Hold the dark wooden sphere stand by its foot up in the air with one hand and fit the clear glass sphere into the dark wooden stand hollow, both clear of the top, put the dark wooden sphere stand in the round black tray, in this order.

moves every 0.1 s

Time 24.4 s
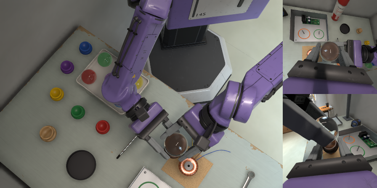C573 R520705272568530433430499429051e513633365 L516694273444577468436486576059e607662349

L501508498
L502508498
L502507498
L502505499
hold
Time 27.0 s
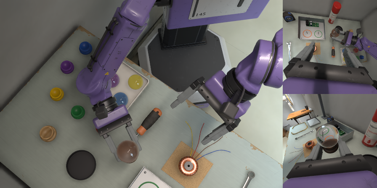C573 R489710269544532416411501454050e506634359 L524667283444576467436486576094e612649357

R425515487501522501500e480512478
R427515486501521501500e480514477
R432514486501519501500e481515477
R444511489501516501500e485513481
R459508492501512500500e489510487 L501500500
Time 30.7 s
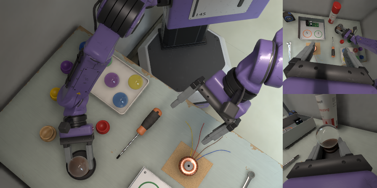C573 R451735262510535407401500489050e485648342 L524667283444576467436486576094e612649357

hold
R500499500
hold
hold
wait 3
R500500500500500500510
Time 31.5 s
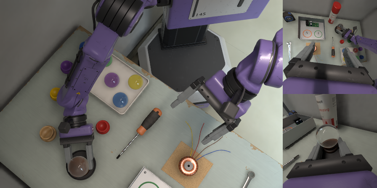C573 R451735262510535407401500489053e485647342 L524667283444576467436486576094e612649357

R500500500500500500504
R500500502
R500496509
R499492516
R498485524e504486514
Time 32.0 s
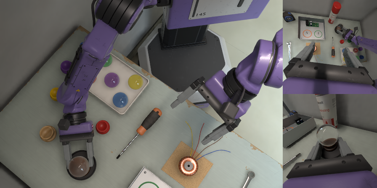C573 R451734265510535407401500489054e485646344 L524667283444576467436486576094e612649357

R497479530
R497469533
R497460534500500500513e515473533
R497454531e520473536
R497453526500500500526e523476535
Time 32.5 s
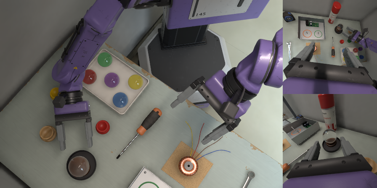C573 R450720277510535407401500490082e489637354 L524667283444576467436486576094e612649357

R498459519e520481529
R498469513e515487522
R499481508
hold
hold
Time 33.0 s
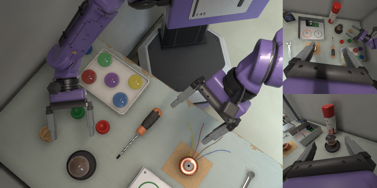C573 R449710282510535407401500490093e495632363 L524667283444576467436486576094e612649357

hold
hold
hold
hold
hold
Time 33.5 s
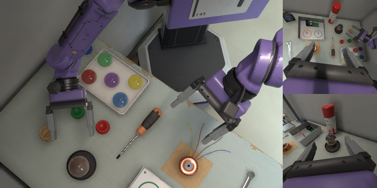C573 R449710282510535407401500490093e495631363 L524667283444576467436486576094e612649357

hold
hold
hold
hold
hold
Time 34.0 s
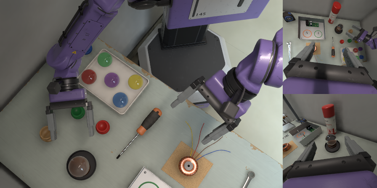C573 R449710282510535407401500490093e495631363 L524667283444576467436486576094e612649357

done
